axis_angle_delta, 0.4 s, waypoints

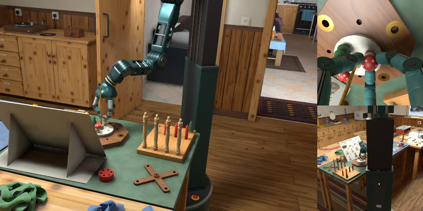R 465 244 871, 8 13 -99, -96 26 -4, 22, tips 0 -20 152, 17 10 152, -16 9 151. Base. Camera 657 1611 1502, -29 -88 -38, -95 29 5

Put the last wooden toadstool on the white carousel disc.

position: 0.1 -0.1 -0.6; rotation: 0.82 0.13 0.56 0.1; gripper: 0.7; thumb: 0.0 1.2 -0.6; index: -1.4 -1.0 -0.8; middle: 1.3 -0.9 -0.7
